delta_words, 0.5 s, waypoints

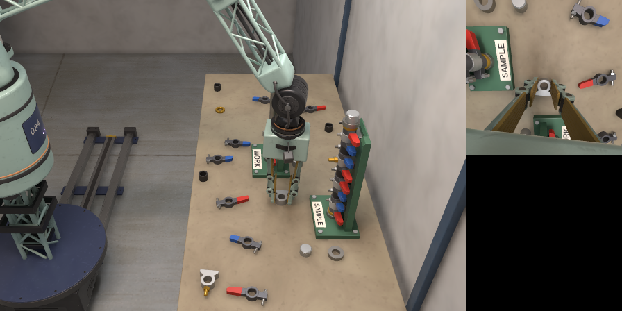R 138 944 982, 0 100 0, -99 0 17, 35. Base. Camera 977, 0 63 78, 100 1 0

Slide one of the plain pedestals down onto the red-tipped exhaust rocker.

R right 4 up 171 away 9 cw 23 close 6 B500500500
